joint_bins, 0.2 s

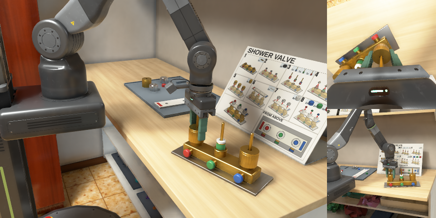R joints 30 50 98 0 31 -29, 414 -283 875, 1 0 -100, 3 100 0, 47. Torso joints 539. Base. Camera 54 -951 1258, 33 86 -38, 94 -34 2

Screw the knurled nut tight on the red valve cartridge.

128 128 127 129 129 212 86 128 128 128 128
